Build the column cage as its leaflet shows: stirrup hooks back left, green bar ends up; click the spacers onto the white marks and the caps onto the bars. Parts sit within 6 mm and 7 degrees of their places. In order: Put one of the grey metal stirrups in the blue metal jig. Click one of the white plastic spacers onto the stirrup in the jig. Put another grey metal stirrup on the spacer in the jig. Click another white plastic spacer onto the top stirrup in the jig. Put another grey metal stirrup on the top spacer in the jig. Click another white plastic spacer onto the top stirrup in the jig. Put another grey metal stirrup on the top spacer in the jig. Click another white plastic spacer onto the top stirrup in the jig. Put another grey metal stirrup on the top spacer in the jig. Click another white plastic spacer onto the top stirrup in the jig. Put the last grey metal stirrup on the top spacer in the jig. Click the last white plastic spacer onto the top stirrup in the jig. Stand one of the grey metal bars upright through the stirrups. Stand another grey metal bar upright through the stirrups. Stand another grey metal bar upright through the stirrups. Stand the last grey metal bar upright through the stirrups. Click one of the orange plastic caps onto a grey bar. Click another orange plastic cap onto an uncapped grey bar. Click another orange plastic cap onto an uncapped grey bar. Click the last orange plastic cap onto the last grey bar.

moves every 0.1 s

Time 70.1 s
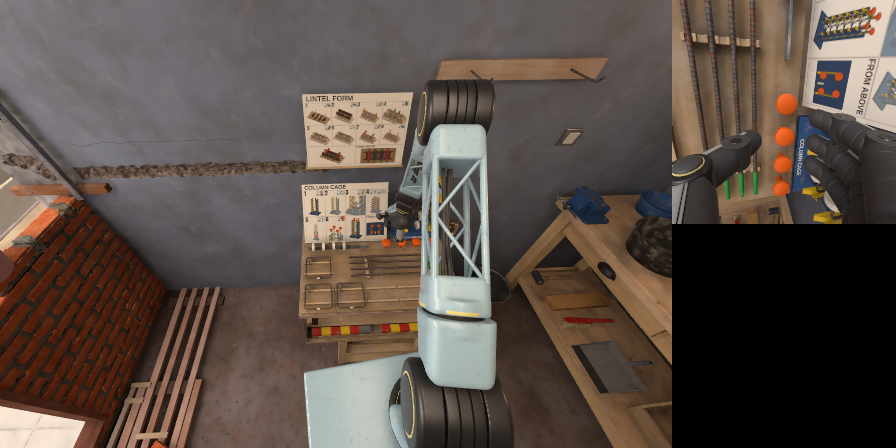C547 R562723446499597523495477597050t500462676i530536678m500536678r470536678e553555372

R447521499499500500500
R448521498
R449520499
R450520499
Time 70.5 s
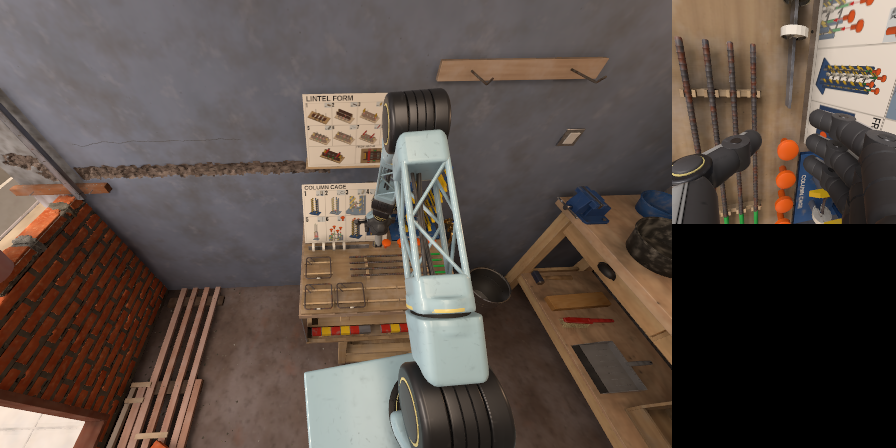C547 R541732445499598522495478597050t500462676i530536678m500536678r470536678e537561376

R449520498
R449520499
R450521502
R453522506e460523503
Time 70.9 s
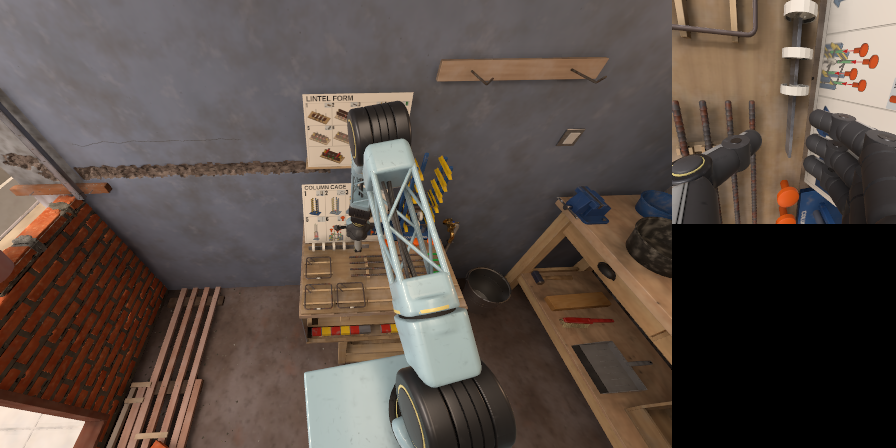C547 R520741446499598522495478597050t500462676i530536678m500536678r470536678e521569378

R460520510e465523503
R471516511e473520502
R484509508e486512501
Re497504501
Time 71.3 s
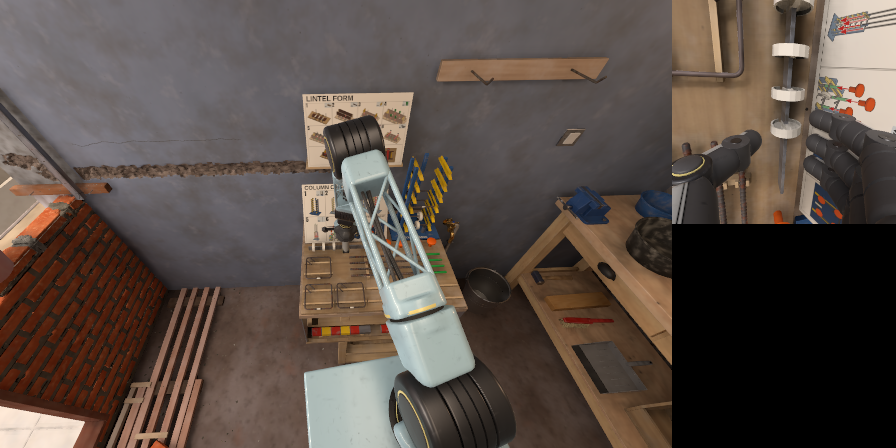C547 R510746449500598522495478597050t500462676i530536678m500536678r470536678e509577379

R500500500
hold
hold
hold
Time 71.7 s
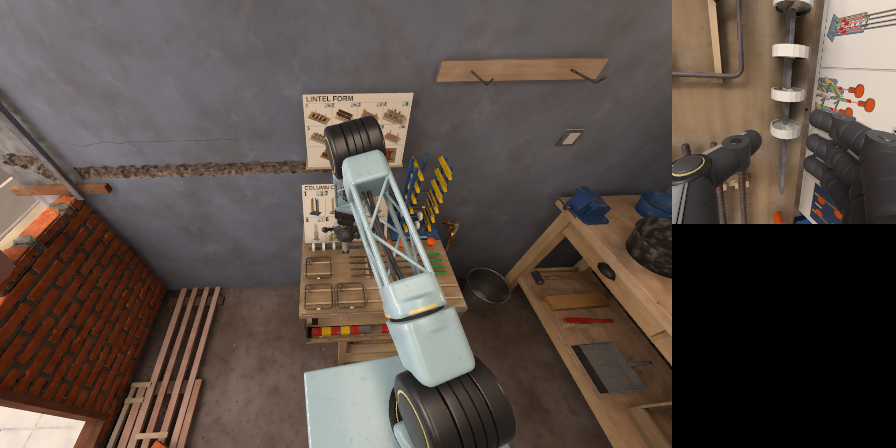C547 R510747449499597522495478597050t500462676i530536678m500536678r470536678e509577379

R502499500
hold
hold
R500500500
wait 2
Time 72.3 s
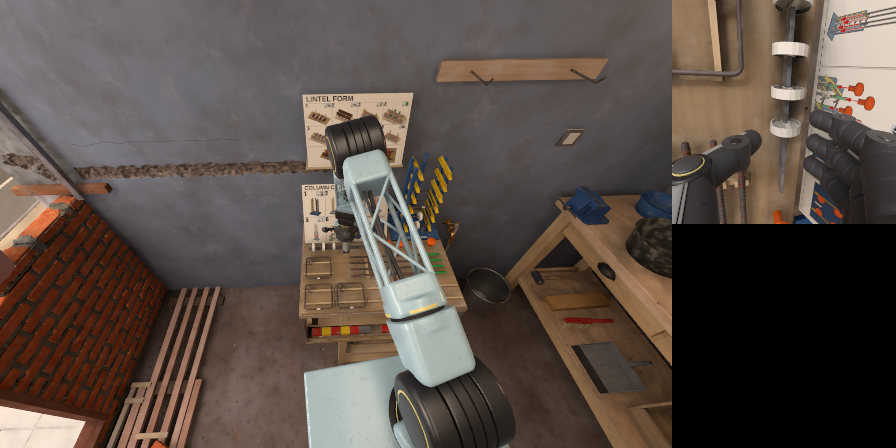C547 R510747449499597522495478597050t500462676i530536678m500536678r470536678e510577379

R500510503
R499521505501500500500
R499526506
R499520506
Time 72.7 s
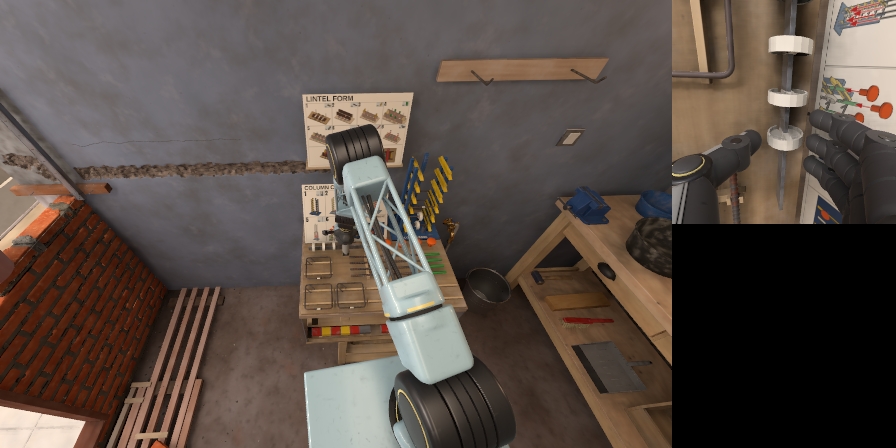C547 R510755451500597523495477597050t500462676i530536678m500536678r470536678e510583381

R500511503
hold
hold
Rt500502500i500499500m500498500r500498500
Rt500505500i500495500m500495500r500494500
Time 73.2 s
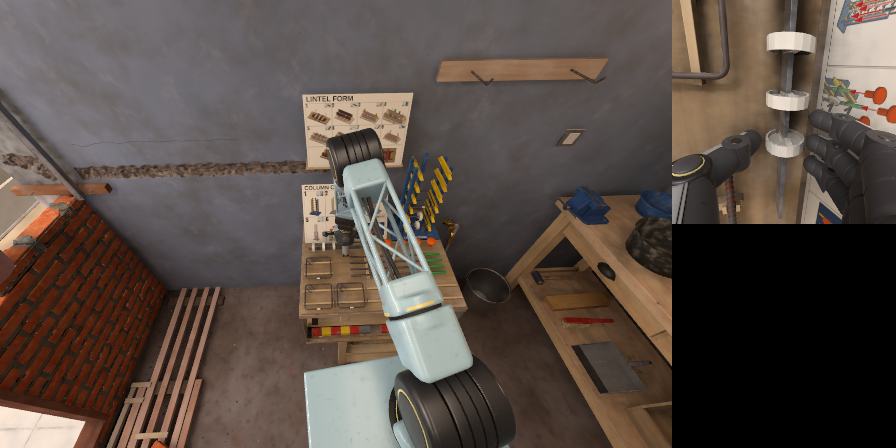C547 R510756452499597523495477597050t500462676i530536678m500536678r470536678e510586383

Rt500509500i500492500m500491500r500491500
Rt500505500i500490500m500495500r500495500
Rt500505500i500495500m500499500r500495500
Rt500499500i500496500r500496500
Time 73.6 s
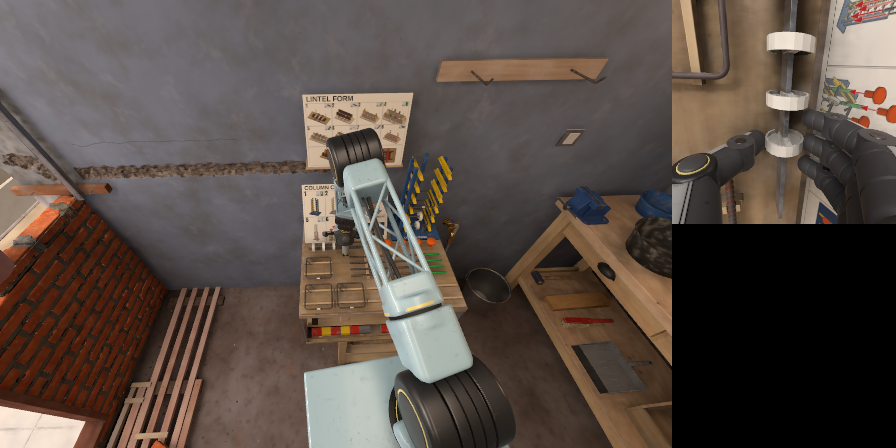C547 R510756452499597523495477597041t500467676i530527678m500531679r470528678e510586383

Rt500504499i500501500m500497499r500498499
Rt500506498i500499499m500494498r500498499
Rt500510497i500498499m500493498r500498499
hold
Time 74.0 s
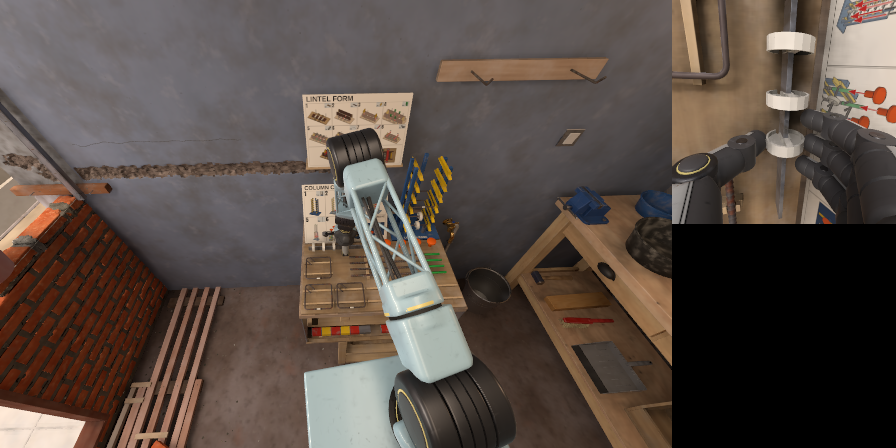C547 R510756452499597523495477597039t500469675i530526677m500532678r470525677e510586383

Rt500508498m500492499r500498500
hold
hold
Ri500499500m500491498r500499500
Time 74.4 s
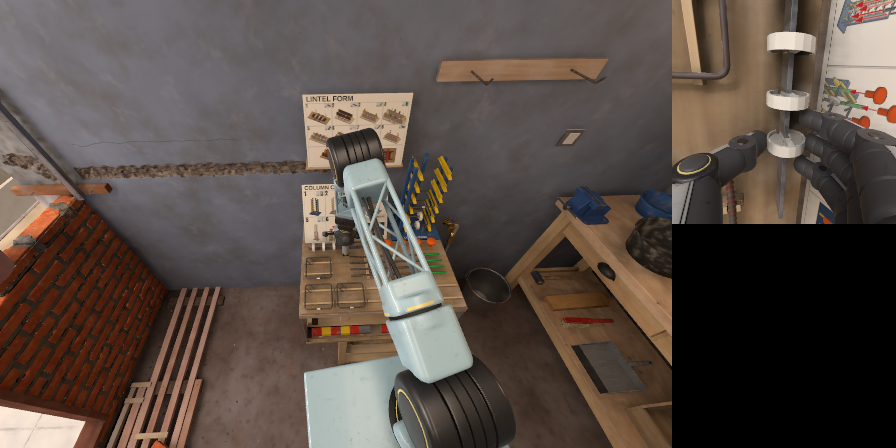C547 R510756451499597523495477597039t500470675i530525677m500532679r470524677e510586383

R500498500
R500489500
R500478500e497483492
R501468500e497475489
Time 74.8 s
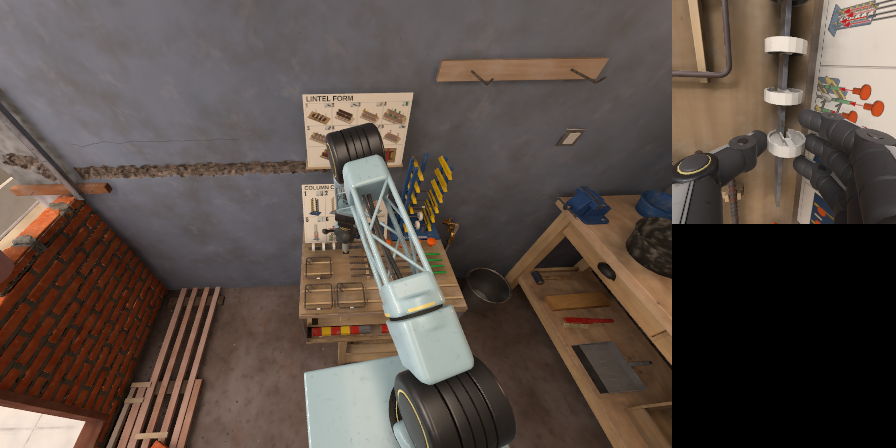C547 R510752451499597523495477597039t500470675i530524677m500532679r470523677e510582381

R504464499e500472488
R515465498e510471490
R529469495499500501500e522472493
R540471495m500490498r500499500e533472494
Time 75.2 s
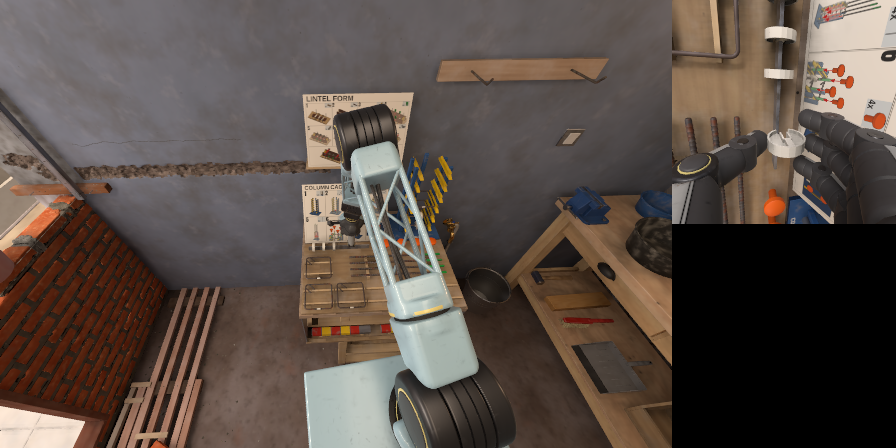C547 R518736450499597523495477597039t500470675i530524677m500532679r470523677e514570377

R545471494e539472494
R546471493499500501500e540473492
R546470493e539474491
R548471493499500501500e538476489
